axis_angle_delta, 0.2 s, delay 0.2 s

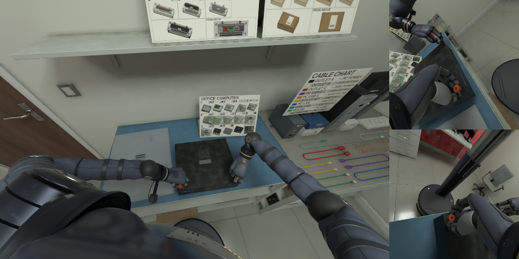R 438 -90 112, 0 0 -100, -99 16 0, 18, tips 15 30 124, 24 63 125, 6 63 125, -10 40 66, -21 39 60. L 288 174 110, 0 0 -100, -49 87 0, 17, tips 15 -31 124, 24 -62 126, 7 -62 126, -10 -40 66, -22 -39 59. Base. Camera 122 29 788, 60 24 -76, 37 -93 0

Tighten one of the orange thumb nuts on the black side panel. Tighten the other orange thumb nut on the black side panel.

right position: 0.0 0.0 0.0; rotation: 0.00 0.00 -1.00 8.5; gripper: 0.7; thumb: 0.1 1.1 -0.3; index: -0.1 -0.6 -0.2; middle: 0.0 -0.6 -0.2; ring: 0.0 0.0 -0.1; little: 0.0 0.0 -0.1
left position: 0.0 0.0 0.0; rotation: 0.00 0.00 -1.00 9.0; gripper: 0.0; thumb: 0.2 -1.8 -0.7; index: -0.2 1.0 -0.4; middle: -0.1 0.9 -0.4; ring: 0.0 0.0 -0.3; little: 0.1 0.0 -0.3
base: 0.0 0.0 0.0
